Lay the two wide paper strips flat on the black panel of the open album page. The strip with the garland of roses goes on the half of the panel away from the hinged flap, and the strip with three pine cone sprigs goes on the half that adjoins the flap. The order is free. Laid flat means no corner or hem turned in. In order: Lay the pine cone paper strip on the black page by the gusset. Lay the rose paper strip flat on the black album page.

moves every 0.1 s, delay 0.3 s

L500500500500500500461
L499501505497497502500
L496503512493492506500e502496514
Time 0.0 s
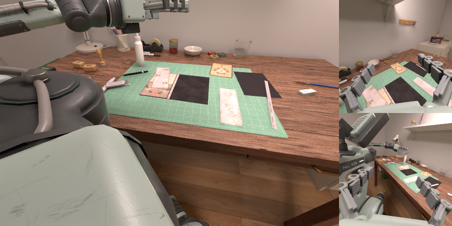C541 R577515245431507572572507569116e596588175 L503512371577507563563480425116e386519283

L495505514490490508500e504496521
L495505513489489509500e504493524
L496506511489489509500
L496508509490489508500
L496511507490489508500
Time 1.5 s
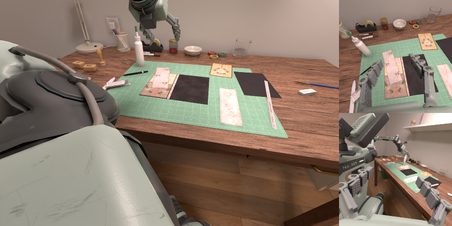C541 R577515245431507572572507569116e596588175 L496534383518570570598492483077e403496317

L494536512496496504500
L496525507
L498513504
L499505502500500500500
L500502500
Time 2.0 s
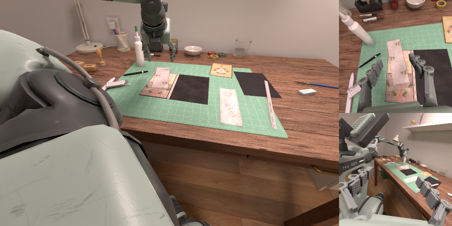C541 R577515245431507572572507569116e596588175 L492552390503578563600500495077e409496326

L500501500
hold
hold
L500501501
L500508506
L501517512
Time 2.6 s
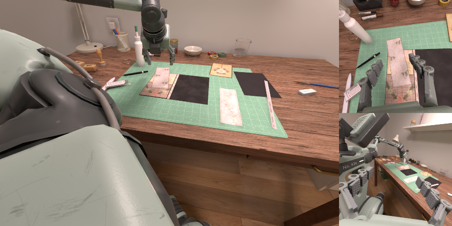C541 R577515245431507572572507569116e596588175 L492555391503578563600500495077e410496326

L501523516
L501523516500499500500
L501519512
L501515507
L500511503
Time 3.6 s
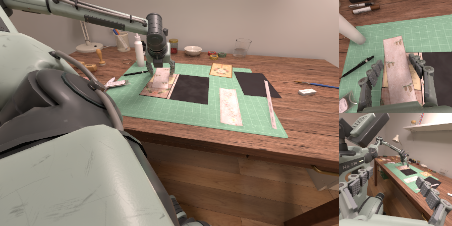C541 R577515245431507572572507569116e596588175 L492570400503578563600500496077e414500333

hold
L500502499
L500501500499500500490
hold
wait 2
L500501500
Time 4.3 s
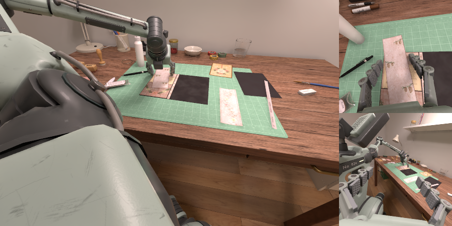C541 R577515245431507572572507569116e596588175 L492571400503578563600500496077e414500333

L500493499
L500483499e498500497
L500470500e496499495
L500464500
L504466497
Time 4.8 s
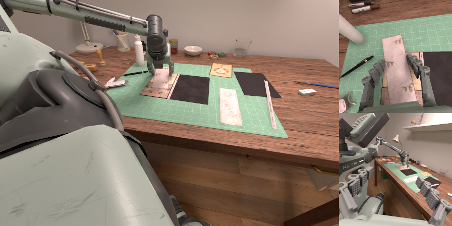C541 R577515245431507572572507569116e596588175 L492568399502578563600500496067e413500332

L508474494
L506486495
L502495498
hold
hold
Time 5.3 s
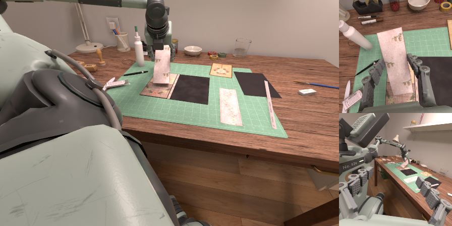C541 R577515245431507572572507569116e596588175 L494553398503578562600500496067e412499331

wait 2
L511500491500503500500
L522500482499506501500
L530500474499508501500
L536501469499509500500
L535506469499509500500
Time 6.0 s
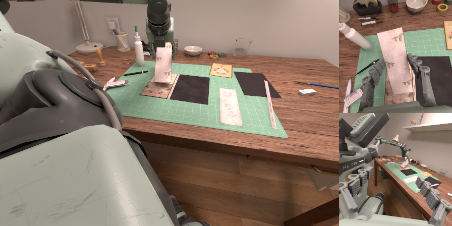C541 R577515245431507572572507569116e596588175 L497551396504578562600500494067e413500332

L530514474499508500500
L519523485499505499500
L509530494
L503529498500501500500
L500523499
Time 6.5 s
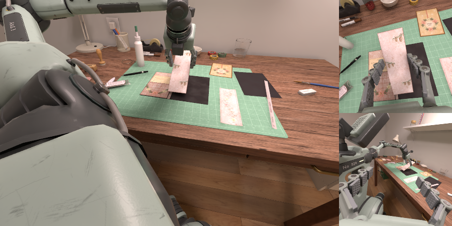C541 R577515245431507572572507569116e596588175 L514554381512579560598501479067e421511344

L499517500
L500512500500500500509
L500507500
L500503500
hold
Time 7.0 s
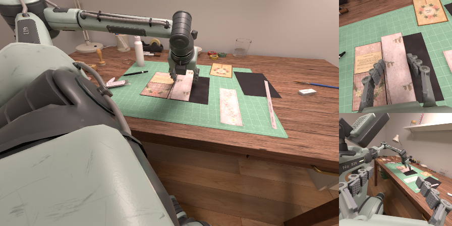C541 R577515245431507572572507569116e596588175 L516568379514579560597500477067e423513345

hold
L500500500
hold
hold
hold
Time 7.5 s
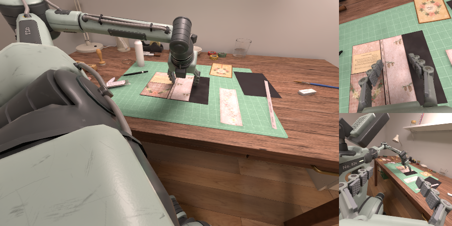C541 R577515245431507572572507569116e596588175 L516570379514579559597500477076e423513345

L500491499
L500481497
L502472493e499506502
L506469490500501500495e507522509
L511477488
L513488486e539573525
L515494485499499500500e547565521
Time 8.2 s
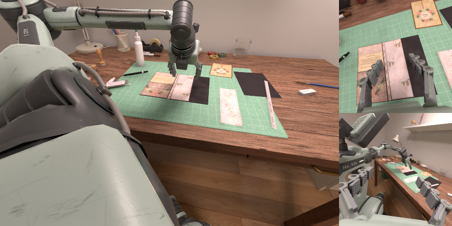C541 R577515245431507572572507569116e596588175 L517560377514579560597500476076e423514345

L518494483e544539517
L520497482e535508513
L521500483e527490511
L521500483e524481509
L522501479e524479509
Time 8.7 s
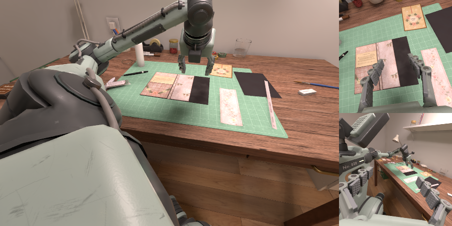C541 R577515245431507572572507569116e596588175 L525554368515580558597500476071e441541356

L523502475e529476508
L525502472e534475508
Re500501500 L526503467e539473505
L526503465e543472502
L524502471e540478499
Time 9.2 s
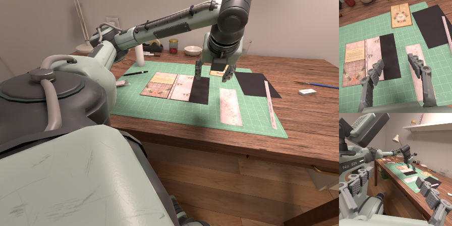C541 R577515245431507572572507569116e596588175 L538554356514579559597500477071e457532361

L520502479e531486498
L511502488499501500500e516491498
L504500495e504494499
L501500499e500496499
hold
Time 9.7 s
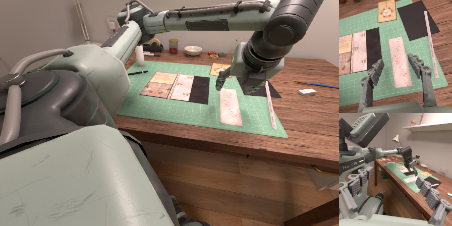C541 R577515245431507572572507569116e596588175 L550556341514579559597501476071e480519362

hold
L500501502
L502510508e493498500
L504520515e488495500
L505524517e487496501
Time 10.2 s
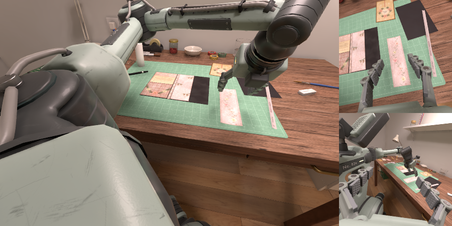C541 R577515245431507572572507569116e596588175 L551556340514580559597500476071e480518362

L505523515500501499500e489502501
L503518510
L501513505
L501511501
L500510500
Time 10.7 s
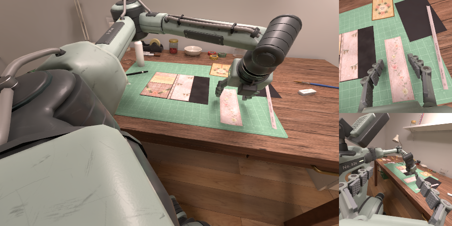C541 R577515245431507572572507569116e596588175 L553566348515580559597500476071e475517362

L500506500
hold
hold
L500502500
L500501500500500500490
hold
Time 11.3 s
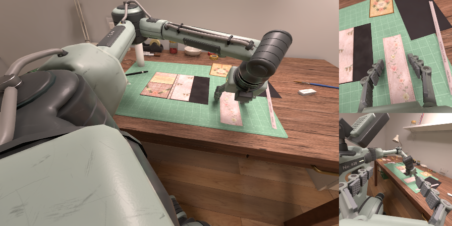C541 R577515245431507572572507569116e596588175 L553571349515579559597500475071e475519362

hold
hold
hold
hold
L500501500
L500493500
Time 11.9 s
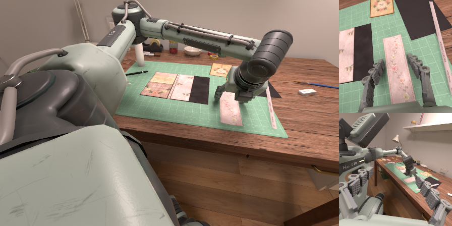C541 R577515245431507572572507569116e596588175 L553570349515579559597500476063e475519362

L500482500
L500470500
L500464501
L497467504
L494474507
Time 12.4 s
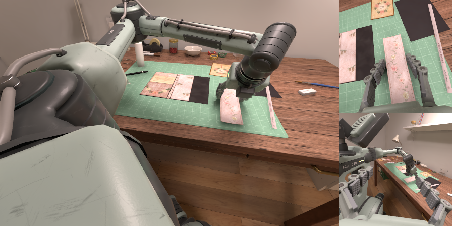C541 R577515245431507572572507569116e596588175 L553565349515579559597500475062e474516362

L495485506
L499494503500500500500
hold
hold
hold
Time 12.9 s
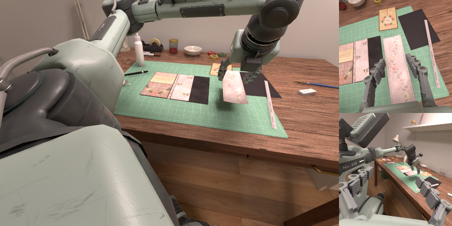C541 R577515245431507572572507569116e596588175 L551551351515579559597500475062e472513361

hold
L493500509
L485500519e474504499
L478500527e464506497
L475499531
L473499534501499500500
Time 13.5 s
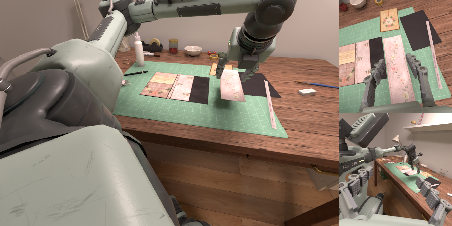C541 R577515245431507572572507569116e596588175 L549551354515579559597500475062e469514361

L473502534
L479510527
L486520518
L493526508
L498528502
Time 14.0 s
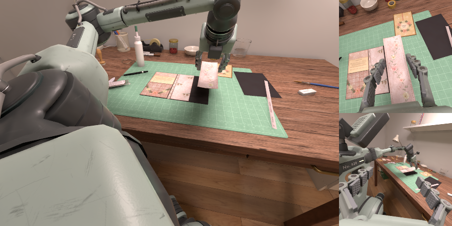C541 R577515245431507572572507569116e596588175 L535553372515579559597500476062e445521358

L500523500
L500518500
L500513499
L500510500500500500509
L500506500
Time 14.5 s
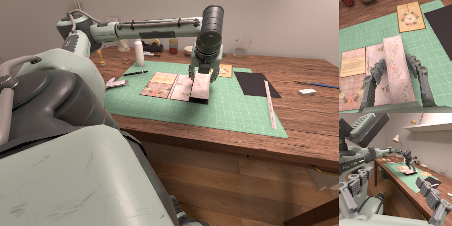C541 R577515245431507572572507569116e596588175 L533566375515579560597500476062e441525357

L500503500
hold
hold
hold
hold
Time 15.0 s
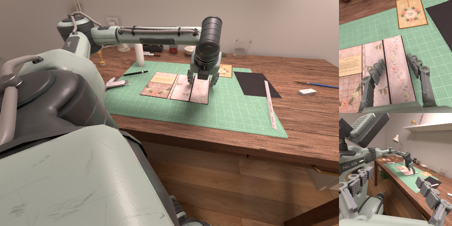C541 R577515245431507572572507569116e596588175 L533569375515579560597500476071e441525357

hold
L500490500
L500479499500500500540
L499469493500500500540
L497462486500500500540
L494459478500500500540e505487501
L492460472500500500539
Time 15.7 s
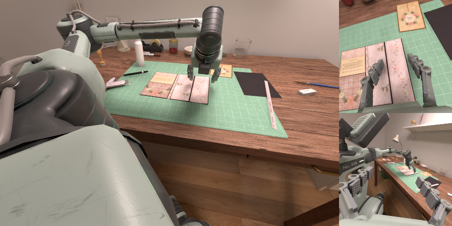C541 R577515245431507572572507569116e596588175 L533561373515579560597500476071e442524357

L492461469
L493463470
L494468474
L495476480e509482500
L498487489e504484498
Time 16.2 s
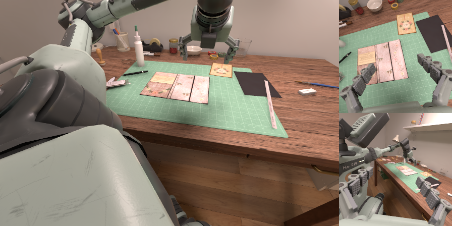C541 R577515245431507572572507569116e596588175 L529540360516579560597499476116e445518357

L500495496
hold
hold
hold
hold
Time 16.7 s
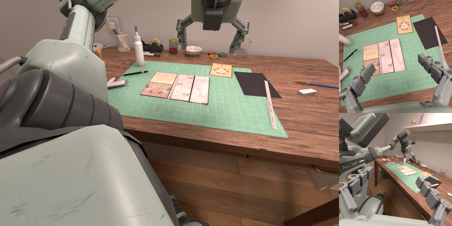C541 R577515245431507572572507569116e596588175 L527531353515579560597500476116e449510357

hold
hold
hold
hold
hold
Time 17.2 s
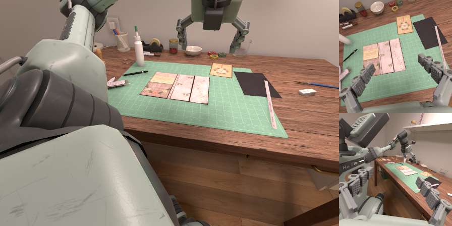C541 R577515245431507572572507569116e596588175 L528531353515579560597500476116e449510357

hold
hold
hold
hold
hold
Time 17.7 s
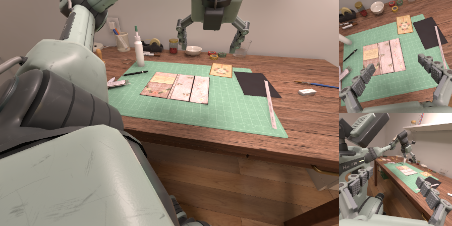C541 R577515245431507572572507569116e596588175 L528531353515579560597500476116e449510357

done
